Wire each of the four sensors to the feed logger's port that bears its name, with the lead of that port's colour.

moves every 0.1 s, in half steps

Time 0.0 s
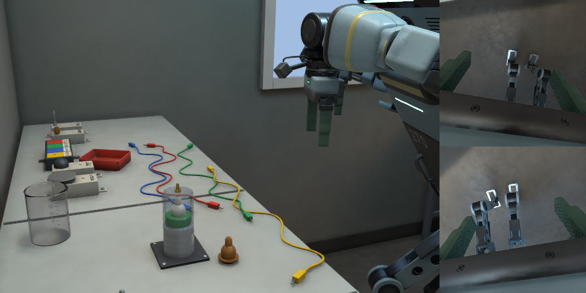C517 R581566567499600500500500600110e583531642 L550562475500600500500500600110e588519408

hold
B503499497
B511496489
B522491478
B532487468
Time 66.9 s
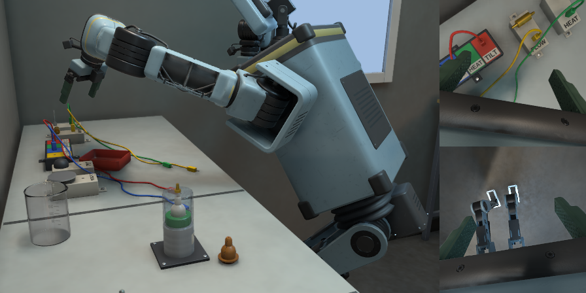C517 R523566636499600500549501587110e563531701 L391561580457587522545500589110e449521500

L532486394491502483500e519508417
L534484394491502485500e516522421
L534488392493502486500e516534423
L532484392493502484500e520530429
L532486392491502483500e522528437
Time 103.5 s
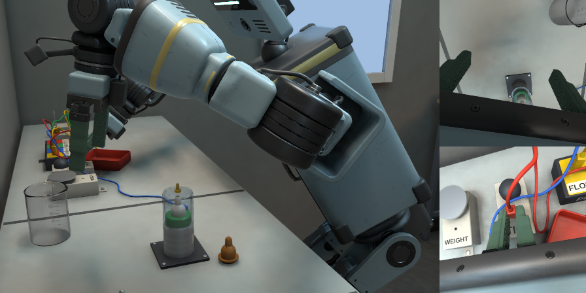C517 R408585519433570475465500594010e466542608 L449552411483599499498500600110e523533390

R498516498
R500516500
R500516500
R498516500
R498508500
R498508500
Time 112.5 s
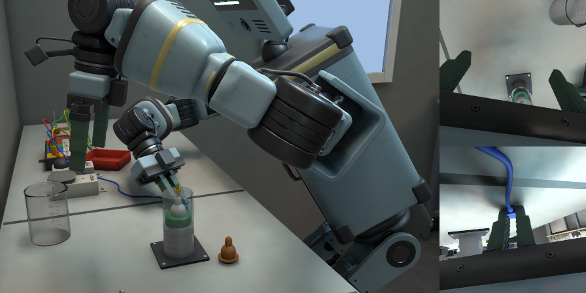C517 R479600470553571455564501577010e469570570 L449552411483599499498500600110e523534390

R492456506503492516500e492450498
R484446507503488524500
R477444511504484530500
R473446515506484532500
R469448514506484532500
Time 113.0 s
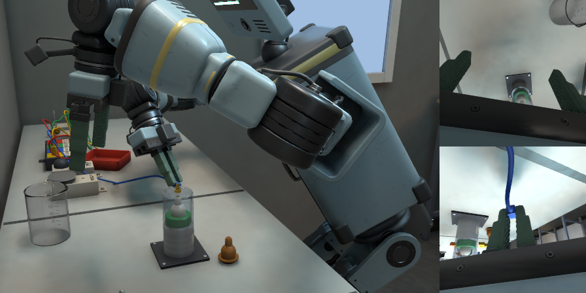C517 R474586473540584463554511584010e468554568 L449552411483599499498500600110e523533390

R467450516506482532500
R465452518506482532500
R461460520506484532500
R457468526506484532500
R450478531506484532500
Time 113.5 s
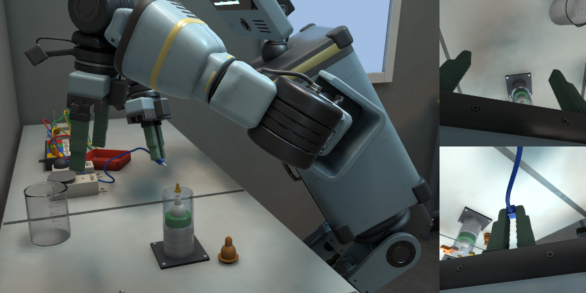C517 R464574478518595473535520592010e469540567 L449552411483599499498500600110e523533390

R444484535504482534500
R444490535504482534500
R444490535506484532500
R444490535506484532500
R442490537506484532500
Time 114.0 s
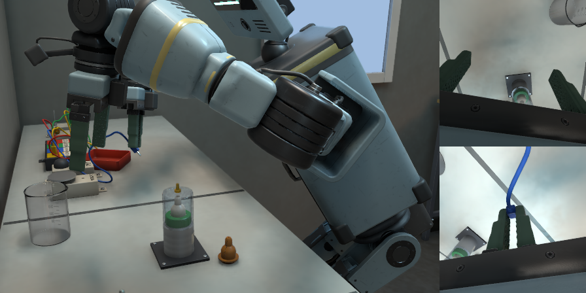C517 R449571488491597479513522597010e468533574 L449552411483599499498500600110e524533390

R442490537506482532500
R444490535506482532500
R446494529504484532500
R451502523504484532500
R455514514506482534500
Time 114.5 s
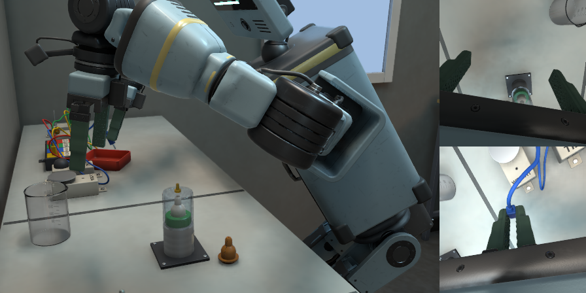C517 R434569496465592480491518598010e467530583 L449552411483599499498500600110e524533390

R462524506506482534500
R466532498504484532500
R468536496504484532500
R470534496504484530500
R474530497504484528500
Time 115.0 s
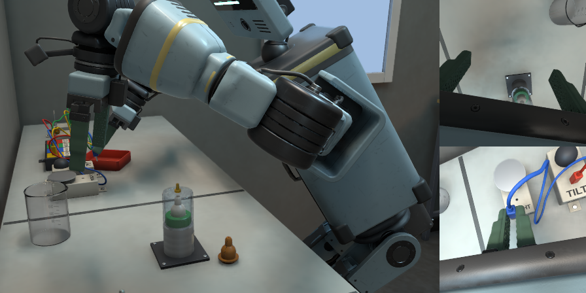C517 R425577496442578478472506596010e466533586 L449552411483599499498500600110e524533390

R480524497503488522500
R486518497501492516500
R492510498501496510500
hold
R500500500
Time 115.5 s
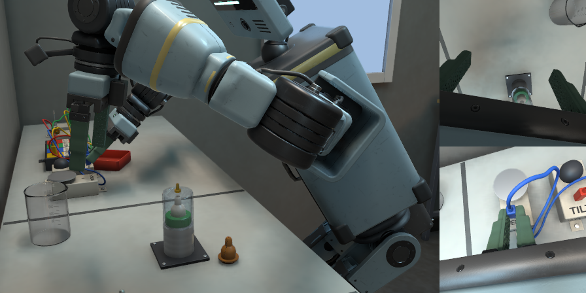C517 R421581496434570475465500594010e466535586 L449552411483599499498500600110e524533390

hold
hold
R494506498
R488510497
R484518495502500500500
R482520493
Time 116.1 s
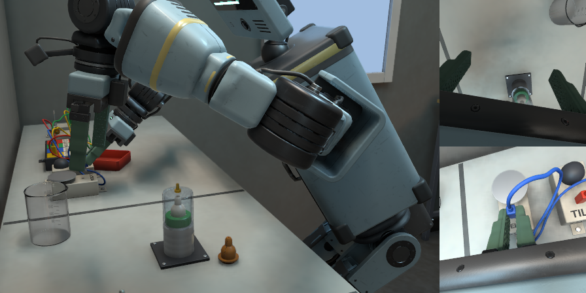C517 R419583495434571476465499594010e466536585 L449552411483599499498500600110e523533390

R488520493
R494518498
R498516500
R500514500
R500516500
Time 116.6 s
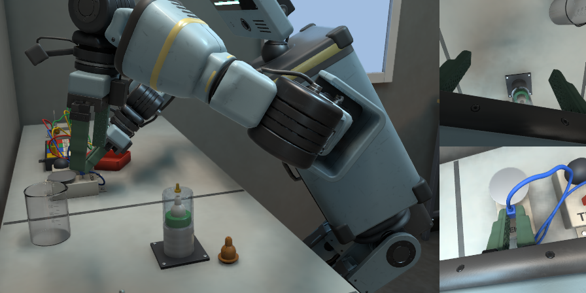C517 R417587495433570476465499594010e465539584 L449552411483598499498500600110e523533390

R500514500
hold
hold
R498514500502500496500
R498520500502500494500
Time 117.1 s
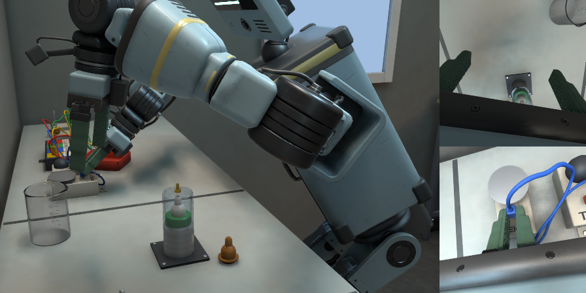C517 R417588495433571476465499594010e465539584 L449552411483598499498500600110e524533390

R498526500
R498528500502500496500
R498530500502500494500
R498534500
hold
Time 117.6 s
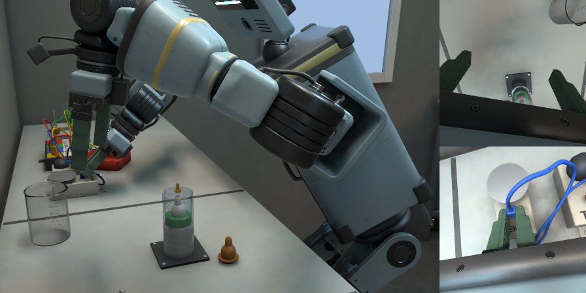C517 R417589495433570476465499594010e465540584 L449552411483598499498501600110e524533390

hold
R498526500
R498516500502498496500
R498506500500498498500
R498498500500500500500
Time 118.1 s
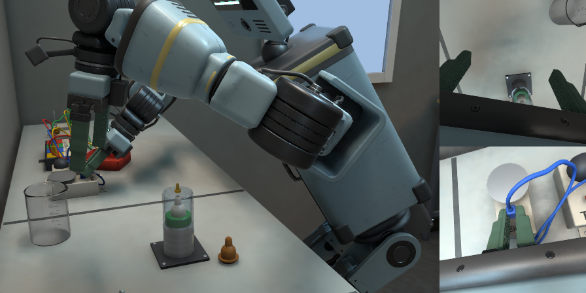C517 R417589495433570475464499593010e465540584 L449552411483599499498500600110e523534390

hold
hold
R498496500500500500518
hold
hold
